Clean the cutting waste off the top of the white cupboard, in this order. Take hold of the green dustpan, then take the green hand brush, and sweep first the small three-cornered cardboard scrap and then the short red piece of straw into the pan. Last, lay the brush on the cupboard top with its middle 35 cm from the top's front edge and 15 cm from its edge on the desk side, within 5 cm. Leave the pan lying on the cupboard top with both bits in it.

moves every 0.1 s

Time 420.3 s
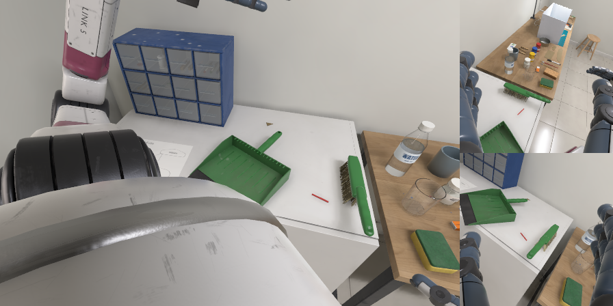C544 R576573278478515596588460526126t500425645i523574647m500574647r477574647e591487201 L514516354596529500505485401126t500576645i523426647m500426647r477426647e422569349

hold
hold
Le507504503
Le511506505
Rt500504500i500496500m500496500r500496500 L501501501t500496500i500504500m500504500r500504500
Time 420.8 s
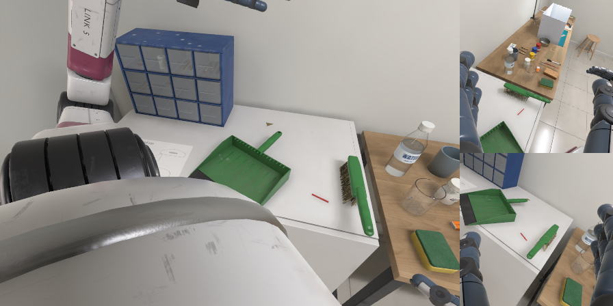C544 R576573279478515596588460526126t500425645i523574647m500574647r477574647e591487201 L514516354596529500505485401126t500576645i523426647m500426647r477426647e424571350

R500502502499501501500t500512500i500488500m500488500r500488500 L501505503498500501500t500488500i500512500m500512500r500512500
R499504504498503502500 L501511506496499501500t500488500i500512500m500512500r500512500
R499509507497506504500t500510499i500490499m500490499r500490499 L503522513494497503500t500490500i500511500m500511500r500511500
R499513510495509506500t500507499i500490499m500490499r500490499 L505532518491496504500t500493500i500511500m500511500r500511500
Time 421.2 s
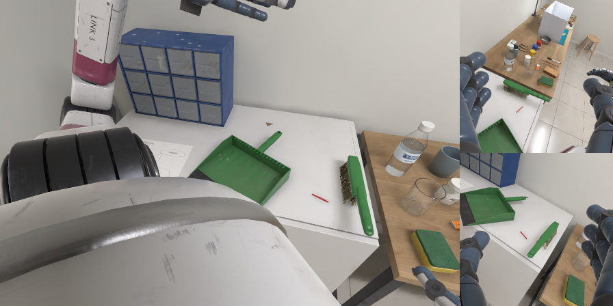C544 R576575280482517597590463523107t500436645i523561647m500561647r477561647e591488203 L515521357595531500507480402107t500564645i523439647m500439647r477439647e425574349

R499516513494510507500t500506500i500489500m500489500r500489500 L506538522489496505500t500494500i500511500m500511500r500511500
R497517514493511507500t500506500i500488500m500488500r500488500 L506541524488496505500t500494500i500511500m500511500r500511500
R498517514493512508500t500507500i500487500m500487500r500487500 L506543525488496506500t500493500i500511500m500511500r500511500
R498517514492512508500t500508500i500488500m500488500r500488500 L506543525488495506500t500492499i500511500m500511500r500511500e494509490
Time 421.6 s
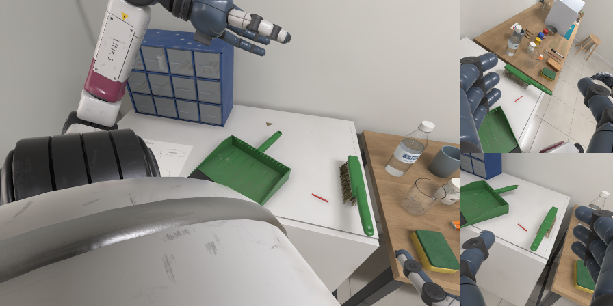C544 R576582286495525597596475511087t500443645i523548647m500548647r477548647e590491210 L518538367592538500514464408088t500557646i523452647m500452647r477452647e423581345

R498517514492512508500t500509499i500489500m500489500r500489500 L506543525488495506500t500492499i500511500m500511500r500511500e494506491
R498517514493512507500t500509499i500495500m500495500r500495500 L506544525488495506500t500491500i500505500m500505500r500505500e496504494
R498518515493512507500t500510500i500496500m500496500r500496500 L506544525488495506500t500490500i500505500m500505500r500505500e497502496
R499518515493512508500t500510500 L507544525488495506500t500490500i500504500m500504500r500504500
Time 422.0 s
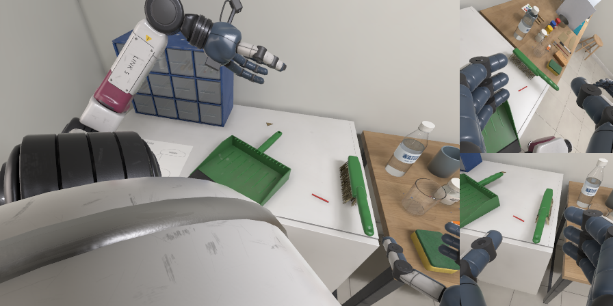C544 R575590292508536593599487496069t500452645i523539647m500539647r477539647e587494219 L520557378589546498524449417070t500548645i523461647m500461647r477460647e421583342

R498517515493512508500t500501500 L506542525488495506500t500490500
R498517514493512508500t500509499i500494499m500494499r500494499 L506543525488495506500t500499500
R499518514493510507500t500505500i500499500m500499500r500499500 L506543525488495506500t500491499i500507499m500507499r500507499e502495505
R499520514495508505500t500509500i500496500m500496500r500496500 L506543525488495506500t500499500i500501500m500501500r500501500e503493507
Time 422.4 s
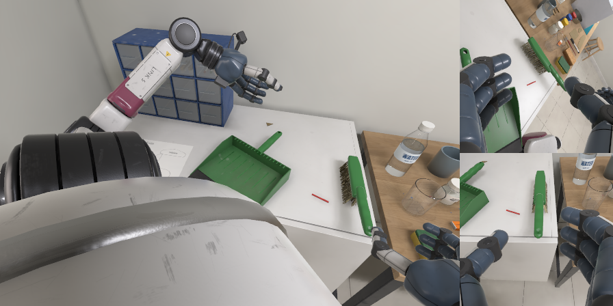C544 R575598298519546587598498480057t500459645i523535646m500535646r477535646e583496227 L523576388585553494534438430059t500541645i523465647m500465647r477465647e423582343

R501523514497506503500t500502500i500502500m500502500r500502500 L506542525488495506500t500491498i500504499m500504499r500504499e506492509
R502524513498503502500i500502500m500502500r500502500e510525509 L506540524489495505500t500499500i500497500m500497500r500497500e509493511
R502518508t500499500e513521502 L505529517492496504500e509499507
R502510503e507512501 L502515510496497502500e511509502
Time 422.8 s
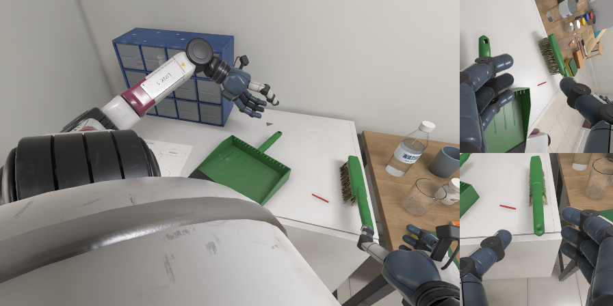C544 R575607303522550584597500475056t500462645i523536646m500536646r477536646e584505232 L525593397581557490543430443053t500537645i523466646m500466646r477466646e426580347

R501505502e502506502 L496508509499498501500e534541492
R500505502e501505503 L499510506498499501500e567564486
R501506503e501505503 L507513503497499502500e563548490
R502506503 L508512503497499502500e535519497
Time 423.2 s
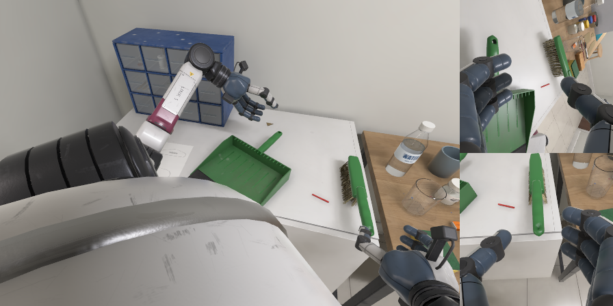C544 R576610304522550584597500475057t500462645i523537646m500537646r477537646e585508233 L525597400581558490545429446056t500538645i523464646m500464646r477464646e446599343

R500505502 L502509504497499502500e513504501
R499505502 L501510505497499502500
R501507503 L503520508497499502500
R501507503 L504529510497499502500e516507497
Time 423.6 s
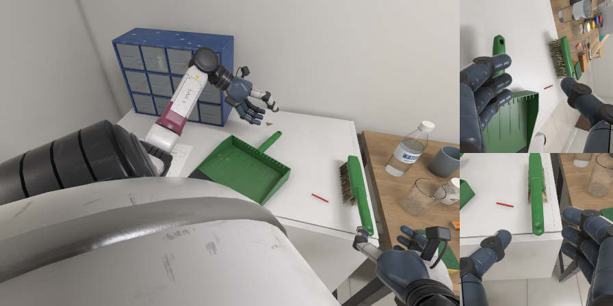C544 R576612306522550584597500475057t500462645i523537646m500537646r477537646e585510234 L527603403579560488547427450056t500538645i523464646m500464646r477464646e450600343

R500505502 L503533509498499501500e520511494
L503532507e521512492
L503530505e520511492
L503526504e519509493
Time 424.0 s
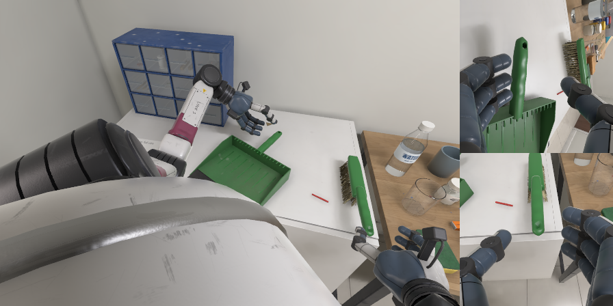C544 R576614306522550584597500475057t500462645i523537646m500537646r477537646e586511235 L528617406579560487548427452056t500538645i523464646m500464646r477464646e459604341

L502519503e514506495
L501513502e510504497
Le505502498
L500502500
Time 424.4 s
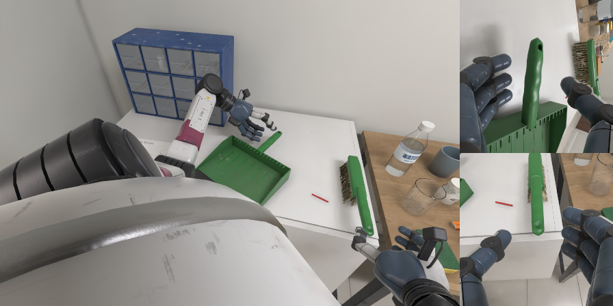C544 R576614306522550584597500475057t500462645i523537646m500537646r477537646e586511235 L529623407579560487548427452056t500538645i523464646m500464646r477464646e464606339

hold
hold
R500502502e503504499 L502502499
R501505504e506508498 L504505498
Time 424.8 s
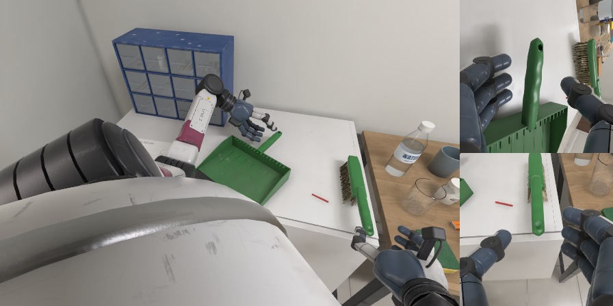C544 R577614307522550584597500475057t500462645i523537646m500537646r477537646e586512234 L529623407579560488548427452056t500538645i523464646m500464646r477464646e464606339

R502510507e510514497 L506508495
R503513510e508518500 L508510493e509508492
R504515511 L509512492e515510490
R504514511 L509511493e513507491
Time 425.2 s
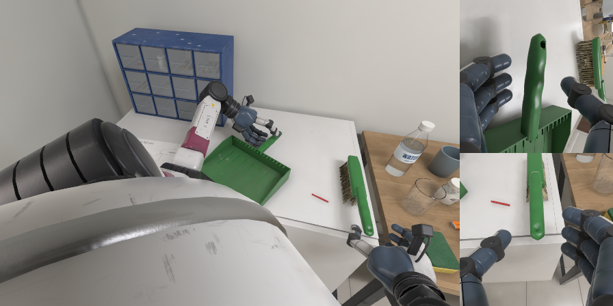C544 R578620311522550584597500475057t500462645i523537646m500537646r477537646e589519235 L532628404579560488548427452056t500538645i523464646m500464646r477464646e467609336

R503514511 L507509495
R502514510 L504506496
R502511508e502512502 L502504498
R501507505e504510499
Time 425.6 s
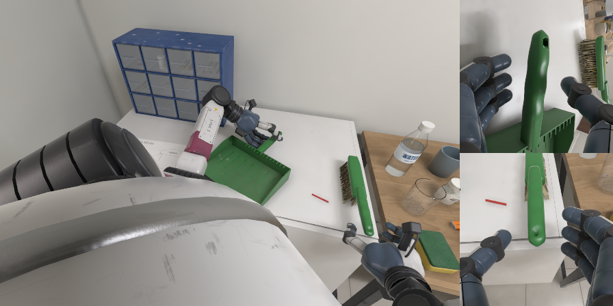C544 R579625315522550584597500475057t500462645i523537646m500537646r477537646e589525237 L534630402579560488548427452056t500538645i523464646m500464646r477464646e469611334

R501503502e504507498
L500499500
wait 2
Lt500496500i500504500m500504500r500504500
Lt500495500i500505500m500505500r500505500
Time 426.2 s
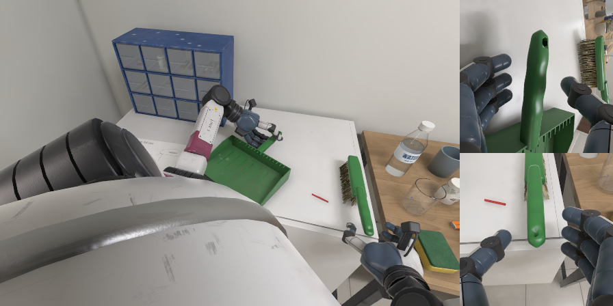C544 R579625315522550584597500475057t500462645i523537646m500537646r477537646e590526236 L534630402579560488548427452055t500537645i523465646m500465646r477465646e469611334

Lt500495500
Lt500495500i500505500m500505500r500505500
Lt500495500i500505500m500505500r500505500
Lt500495500i500505500m500505500r500505500
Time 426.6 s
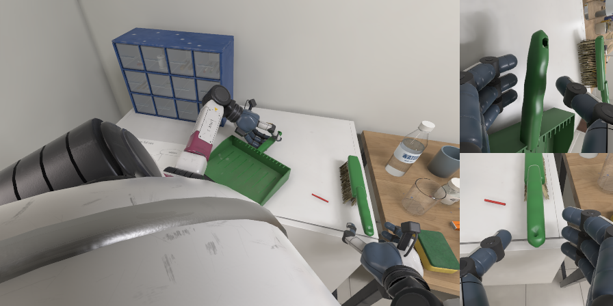C544 R579625315522550584597500475057t500462645i523537646m500537646r477537646e590526236 L534630402579560488548427452042t500531645i523471646m500471646r477471646e469611334

Lt500495500i500505500m500505500r500505500
Lt500495500i500505500m500505500r500505500
Lt500495500i500505500m500505500r500505500
Lt500495500i500505500m500505500r500505500
